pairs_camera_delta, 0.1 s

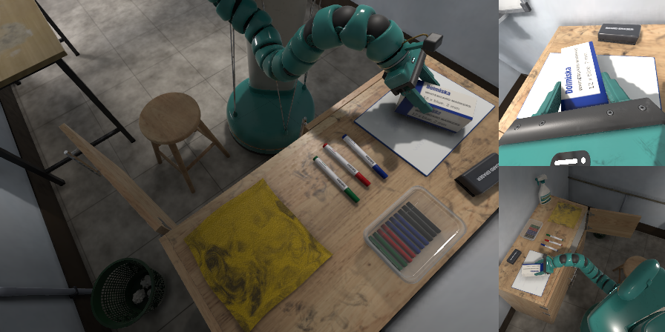R 433 -168 600, 77 58 27, -48 80 -36, 70. Camera 876, -6 -43 -90

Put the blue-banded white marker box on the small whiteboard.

position x=-1 y=+1 z=+1 rotation rx=-0.1 ry=+0.1 rz=-0.1 grip=-10
